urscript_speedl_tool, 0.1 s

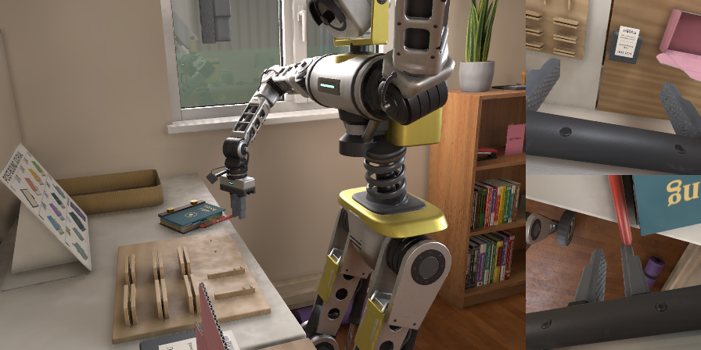R -95 492 1304, -1 100 0, -72 0 70, 18. L -65 -23 648, 0 100 0, 26 0 -97, 110. Base. Camera 504, -1 27 96, 100 4 0

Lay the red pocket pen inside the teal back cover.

speedl(in_tool([0.042, 0.000, 0.000, 0.00, 0.00, 0.00]), a=5) # right
rq_move(212) # right
speedl(in_tool([0.000, 0.000, 0.000, 0.00, 0.00, 0.00]), a=5) # left
rq_move(0) # left
set_base([0.000, 0.000, 0.00])
